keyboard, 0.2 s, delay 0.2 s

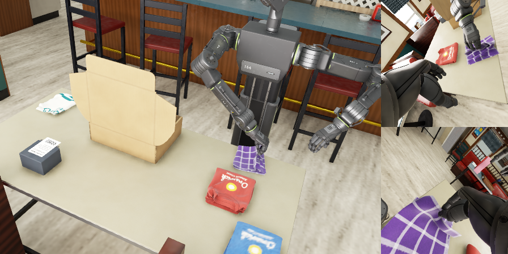R 416 965 1217, 4 100 -1, 97 -4 -24, 0, tips 13 36 105, 15 43 105, 5 39 106, -10 38 102, -23 40 92. L 612 820 1089, 0 100 0, 96 0 28, 59, tips 13 -4 105, 18 -75 106, 3 -75 105, -10 -76 102, -23 -77 91. Base. Camera 1031, 5 58 82, 100 -9 0

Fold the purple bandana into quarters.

-
